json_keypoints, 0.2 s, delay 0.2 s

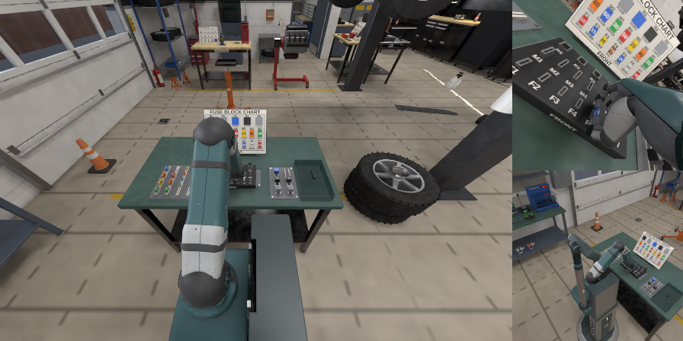R 43 -556 45, 0 -1 -100, -6 -100 1, 3, tips 17 32 105, 24 61 107, 6 40 64. Base. Head -90 47. Camera -60 94 817, 0 -69 -73, -100 0 0
{"arm": {"points": [42.7, -554.8, 165.1, 43.7, -543.8, 45.1, 42.3, -567.2, 45.2], "thumb": [17.2, 32.2, 105.3], "index": [23.8, 61.3, 107.2], "middle": [5.6, 40.0, 63.6]}, "base": [0.0, 0.0, 0.000], "head": [-1.570, 0.814]}

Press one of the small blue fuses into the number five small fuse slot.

{"arm": {"points": [43.2, -554.4, 165.8, 43.6, -544.4, 45.8, 42.4, -564.4, 45.8], "thumb": [17.2, 32.5, 104.8], "index": [23.2, 59.4, 106.5], "middle": [5.5, 39.9, 63.6]}}
